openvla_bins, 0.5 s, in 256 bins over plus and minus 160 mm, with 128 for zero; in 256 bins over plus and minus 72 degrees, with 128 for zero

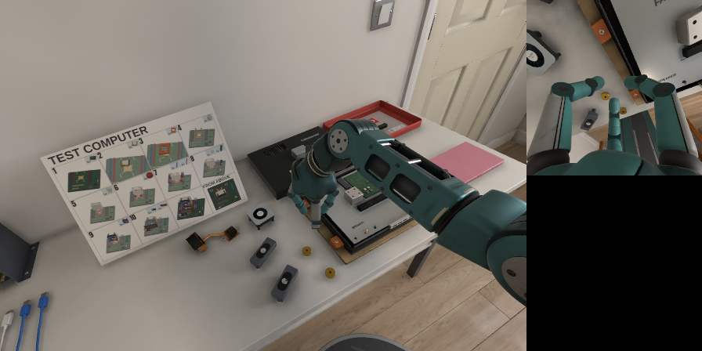R 121 90 604, 14 73 67, 83 29 -48, 35, tips 0 -26 153, 23 13 152, -22 13 152. Base. Camera 559, -13 -73 -67

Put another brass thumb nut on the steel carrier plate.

114 180 119 128 128 129 62 128 128 128 128 128 128 128 128 128 128 128 128
